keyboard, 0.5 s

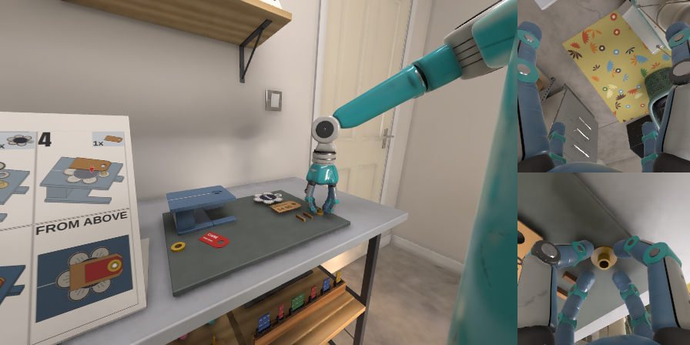R 172 210 474, 0 100 0, 50 0 -86, 30, tips 0 -22 123, 21 0 123, 0 21 123, -21 0 123. L -379 -67 -111, 1 100 0, 70 -1 71, 126, tips 0 73 123, 73 0 123, 0 -73 123, -73 0 123. Base. Head -46 13. Camera 1060, 0 22 97, 100 0 0

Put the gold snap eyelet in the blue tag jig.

R> f2 x8 thumb 0 4 0 index -5 0 0 middle 0 -4 0 ring 4 0 0
